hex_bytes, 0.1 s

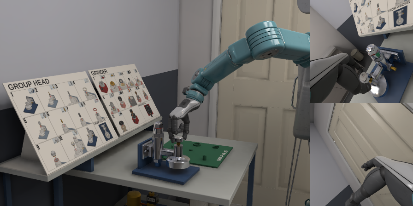R 793 122 1955, -94 1 34, 31 -33 89, 96, tips 15 -12 123, 21 106 124, 4 106 125. L 87 344 1182, 0 100 1, 74 -1 67, 25, tips 15 -19 124, 15 -75 126, 6 -43 74. Base. Camera 485, 0 19 98, 100 -1 0

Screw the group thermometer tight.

8008008008008008000008008008008008008008008008008008008008047FB65DCC28007CD800800833800800800800800800800
